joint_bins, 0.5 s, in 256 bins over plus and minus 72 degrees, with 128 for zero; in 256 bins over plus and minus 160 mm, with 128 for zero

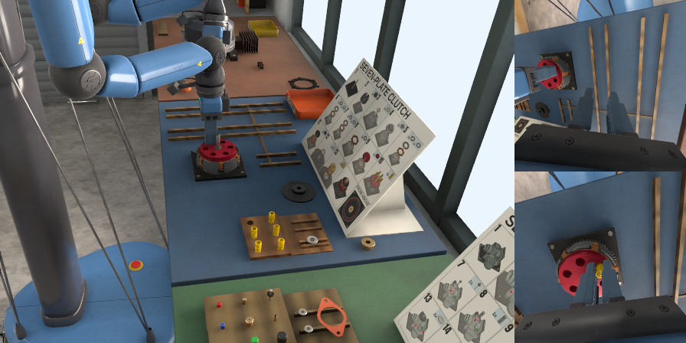R joints -38 -4 94 0 -90 37, 339 -11 69, 0 0 -100, -3 100 0, 12. L joints 7 -10 114 20 -109 -13, 354 176 163, -7 -34 -94, 19 92 -34, 24. Torso joints 832. Base. Camera 295 -1065 697, 13 81 -57, 99 -13 4

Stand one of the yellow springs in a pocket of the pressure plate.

128 128 129 128 127 128 60 128 128 128 128 128 128 65 128 128 128 128
